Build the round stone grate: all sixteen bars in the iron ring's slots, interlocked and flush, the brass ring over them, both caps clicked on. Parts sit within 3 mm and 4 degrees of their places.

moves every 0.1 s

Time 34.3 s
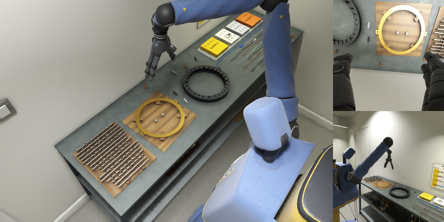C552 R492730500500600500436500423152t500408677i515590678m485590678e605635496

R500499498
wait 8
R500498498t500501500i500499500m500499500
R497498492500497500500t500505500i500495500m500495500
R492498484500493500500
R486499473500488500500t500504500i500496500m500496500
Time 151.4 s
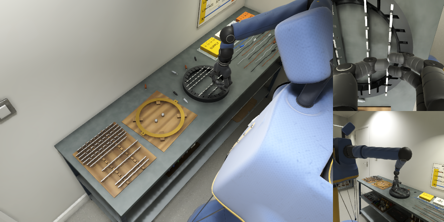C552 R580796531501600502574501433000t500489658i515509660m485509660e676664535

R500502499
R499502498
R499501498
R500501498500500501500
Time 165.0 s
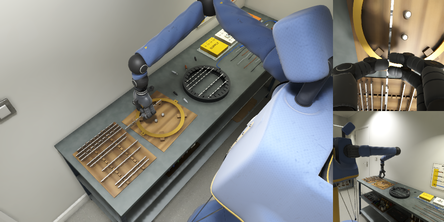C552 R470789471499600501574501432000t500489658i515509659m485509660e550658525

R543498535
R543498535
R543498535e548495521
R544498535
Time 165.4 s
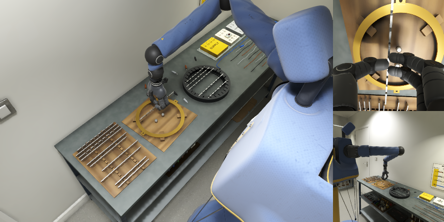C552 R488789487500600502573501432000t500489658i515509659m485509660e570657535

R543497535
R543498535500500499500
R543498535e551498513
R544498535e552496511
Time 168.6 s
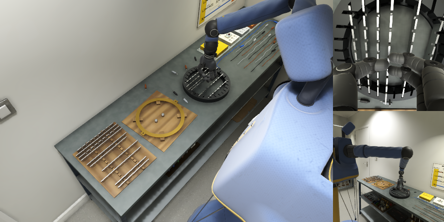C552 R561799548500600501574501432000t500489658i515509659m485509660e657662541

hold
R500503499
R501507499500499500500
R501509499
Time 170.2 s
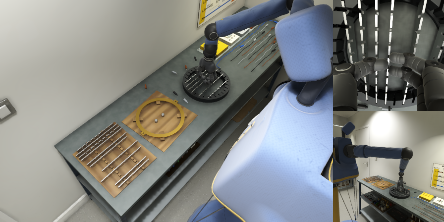C552 R561804549500600501574501433001t500488658i515511660m485511660e656664542

R500497498i500501500
R499490497
R496481495t500499501
R484476487
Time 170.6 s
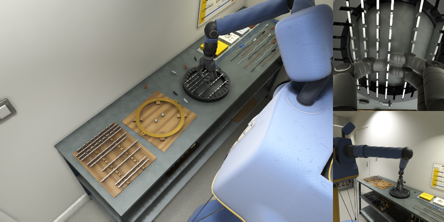C552 R560799547499600501574501433002t500487658i515512660m485512660e656663542

R472475477e475489505
R461481470
R457489467
R456496465
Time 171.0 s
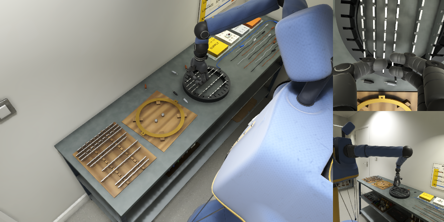C552 R543793535500600501574501433003t500486659i515512660m485512660e643659544

R456497465e451498505
R456498465
R455498464
R455499464
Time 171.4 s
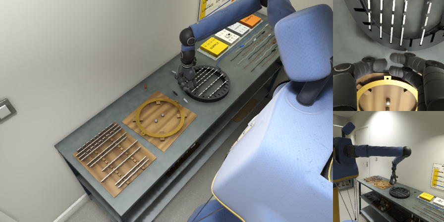C552 R525793521500600501574501433003t500486659i515512660m485512660e621659545

R455498465e448502497
R456498465e448500495
R456498465
R456498465
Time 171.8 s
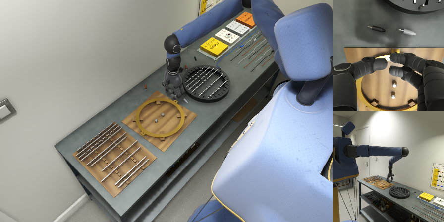C552 R506793506500600501574501433003t500486659i515512660m485512660e599659543

R456499465
R455498465500500500500e449503487
R455499465e449503485
R455499465e451505483
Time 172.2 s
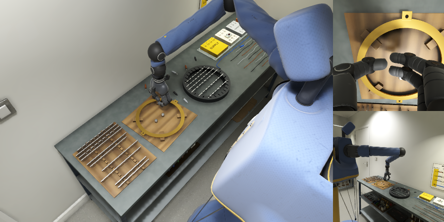C552 R487793492500600501574500433003t500486659i515512660m485512660e576661538

R456499465e452505481
R456498465
R455497465
R456500465
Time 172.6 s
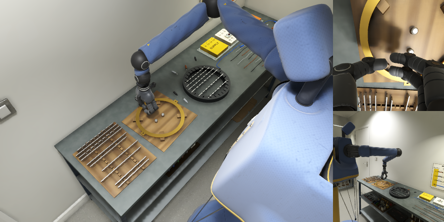C552 R468793478500600501574500433003t500486659i515512660m485512660e556663529

R455498465e456507474
R455499465e455504471
R455499465
R455498465
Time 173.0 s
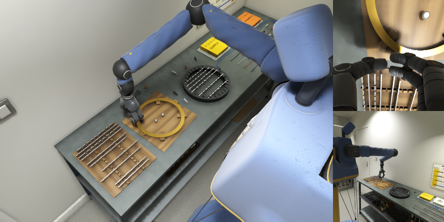C552 R449793463501600500574500433003t500486659i515512660m485512660e537664516

R456499465
R455498465
R455499465e462505461
R455500465e461505458
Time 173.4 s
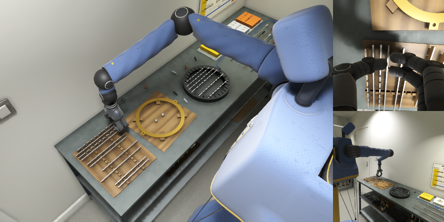C552 R430793449501600500574500433003t500486659i515512660m485512660e520667501

R456500465e464508457
R457502466e467509456
R462507469e470511457
R472510477
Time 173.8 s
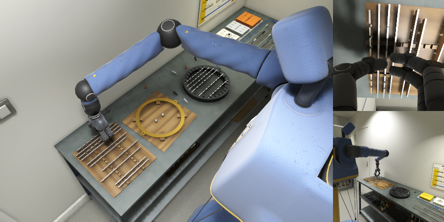C552 R413795436501600500574499433003t500486659i515512660m485512660e505670483

R482510486
R492507494
R498502497
hold
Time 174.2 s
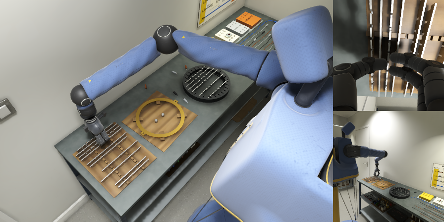C552 R410798434500600501574500433003t500486659i515512660m485512660e502672477

hold
hold
hold
R500504500
R501510500500501501500
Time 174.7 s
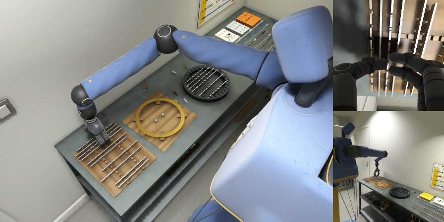C552 R410798434500600501574500433003t500486659i515512660m485512660e502673477

R501512500
R501510500
R500507499
R501506499
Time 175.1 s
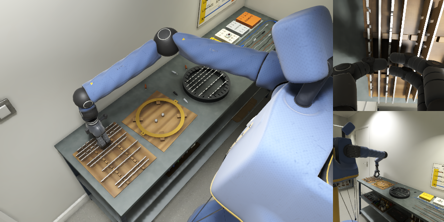C552 R410803434499600500574501432003t500486659i515512660m485512660e502676477

hold
R501501499
hold
hold
Rt500504501i500496501m500496501
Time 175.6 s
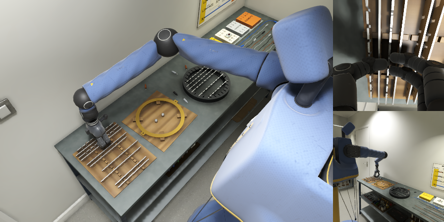C552 R410804434499600501574501432002t500487658i515511660m485512659e502676477

hold
Rt500504500i500496500m500496500
Rt500500499i500499499m500499499
Rt500503498i500497498m500497498
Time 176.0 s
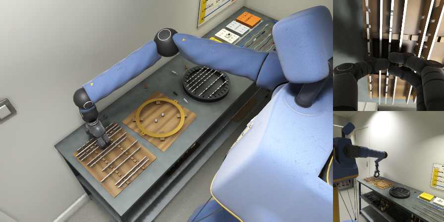C552 R410804434499600500574501432000t500490659i515509661m485509661e502676477

Rt500505496i500495496m500495496
Rt500506496
Rt500507496i500494497m500494497
hold
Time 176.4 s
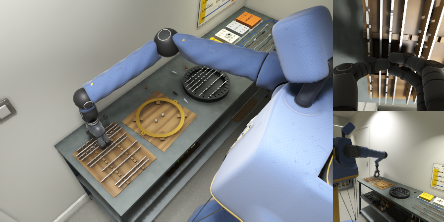C552 R410804434499600500574501432000t500490658i515509660m485509660e502677477

hold
R501499499
R501498499
R501495499
R500492499
R500492499
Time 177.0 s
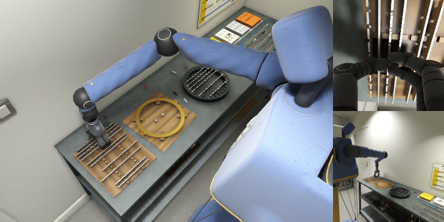C552 R410803434499600500574501432000t500490658i515509660m485509660e502676477

hold
R501497499
hold
hold
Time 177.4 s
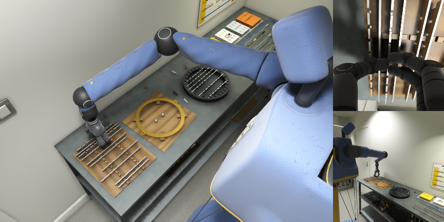C552 R410802434499600500574501432000t500490658i515509660m485509660e502675477

hold
hold
hold
R500491499
R500483499
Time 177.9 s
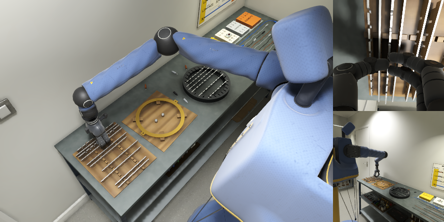C552 R410801434499600500574501432000t500490658i515509661m485509660e502675477

R502477500
R506477501
R517479510
R529482520500500499500
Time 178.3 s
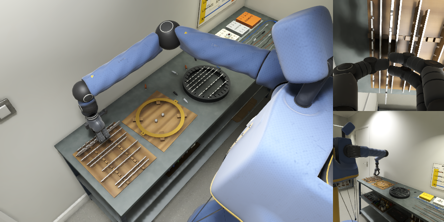C552 R413792436499600501574501432000t500490658i515509661m485509660e505669482

R540487528e524471534
R546492531e529473537
R549495533e534485540
R549498532e538496542
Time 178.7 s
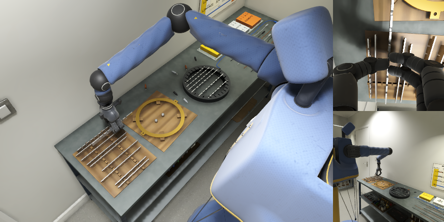C552 R431789448499600501574502432000t500490658i515509661m485509661e518660499

R548499532e536496536
R547500532
R547498532
R547498532
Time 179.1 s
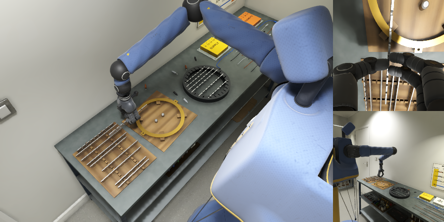C552 R450789462499600501574501432000t500490658i515509661m485509661e535658515

R548498532
R547498531500500498500e542495528
R547498531e543501526
R546498531e548505527
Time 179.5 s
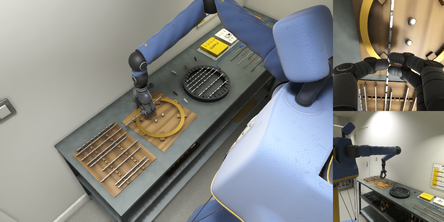C552 R470789476500600501574501432000t500490658i515509661m485509661e554656527

R548500531e548504524
R547498532
R547498531
R547498531501500499500
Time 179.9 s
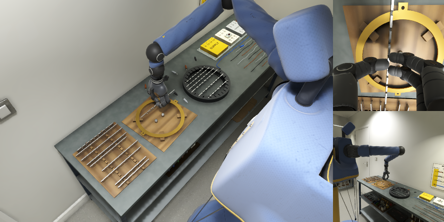C552 R490789490500600501574500432000t500490658i515509661m485509661e575656537

R546498531e551496516
R546498531e553496514
R547498532e555497512
R547499531e556499510
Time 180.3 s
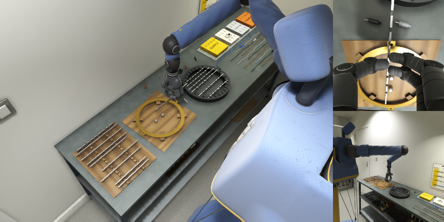C552 R509789504500600502574501432000t500490658i515509661m485509661e597655543

R546497532e555500507
R546498531e555501505
R546498531e556500503
R547498531
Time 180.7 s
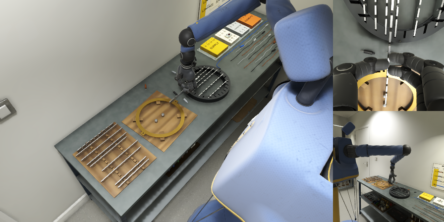C552 R529789518501600502574501432000t500490658i515509661m485509661e621654545

R547499531
R546498531
R546498531501500499500e553501494
R546500531e549503492
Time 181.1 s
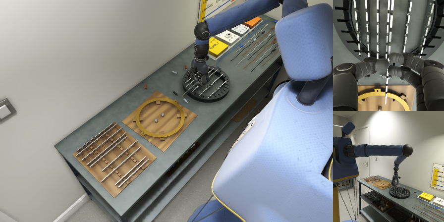C552 R546789530501600502574500432000t500490658i515509661m485509661e644656544

R544504530e547507491
R539507527e540509492
R527511518e525512494
R514514508
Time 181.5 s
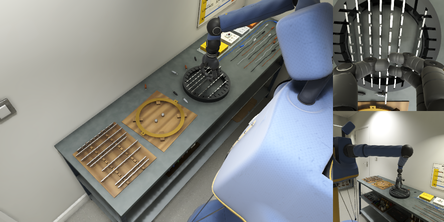C552 R564792544501600502574500433000t500490658i515509661m485509661e660658540

R504511501
hold
hold
hold
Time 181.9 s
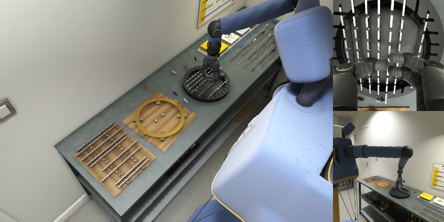C552 R565796544502600502574500433000t500490658i515509661m485509661e661660540

R501499498
R501500498501500501500
R501501498
R500502499t500506497i500494496m500494496
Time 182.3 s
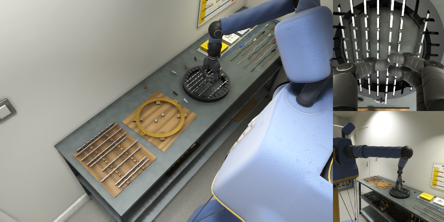C552 R566796544501600503574501433000t500490658i515509661m485509661e662661540

R499502498
R499501498
R500501498499500501500
R500501499498500502500
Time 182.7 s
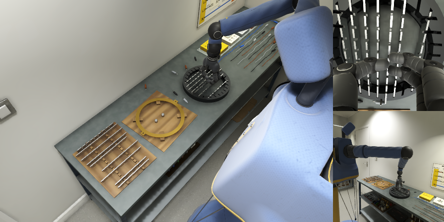C552 R565798544501600502574501433000t500490659i515509660m485509660e661662540

R501500499
hold
R500498499
hold
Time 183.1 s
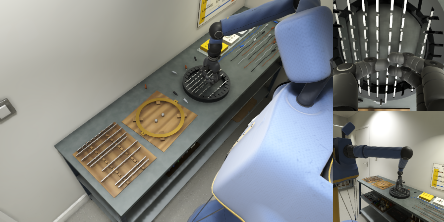C552 R566799544499600501574501433000t500490659i515509660m485509660e662662540

hold
R501494498
R501491498
R500488499
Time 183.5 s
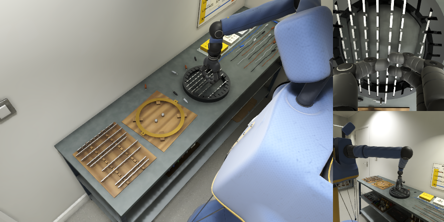C552 R566797544499600501574501433000t500490659i515509660m485509660e663662540

R499489499
R499492499t500507495i500494497m500494497
hold
hold
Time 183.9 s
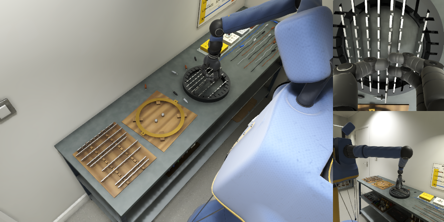C552 R566795544499600501574501432000t500489659i515509660m485509660e664661539

hold
hold
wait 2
R499500500
R499502501500500499500
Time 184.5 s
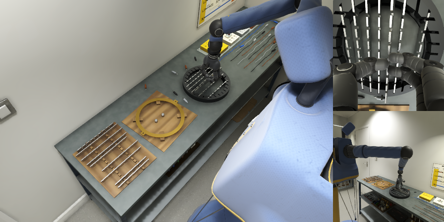C552 R565795544499600501574501433000t500489659i515509660m485509660e663661540

R499502501
hold
R500500499
R500501498
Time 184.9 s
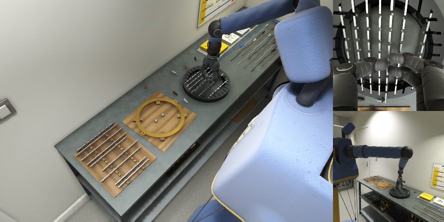C552 R565797545500600501574501433000t500489659i515509660m485509660e662661540

R500501498t500508494
R500501498
R500502498499500501500
R501502498498499502500
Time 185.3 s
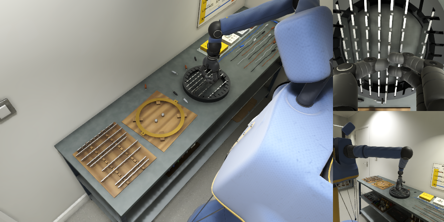C552 R565798545499600500574500433000t500489659i515509660m485509660e662662540

hold
hold
hold
R501503497
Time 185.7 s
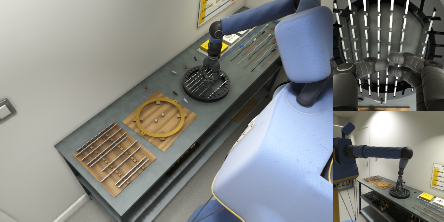C552 R565799544498600499574501433000t500490659i515509660m485509660e663663540

R502507497500501501500
R502509498
R501507499
R500504498
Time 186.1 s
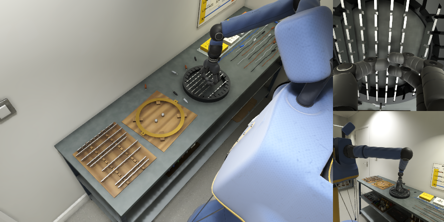C552 R566803544498600499574501433000t500490659i515509660m485509660e663664540

R500501498
hold
R501499499
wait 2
Rt500504497i500497499m500497499
Rt500501500i500499500m500499500
Rt500498500i500502500m500502500
Rt500497500i500503500m500503500
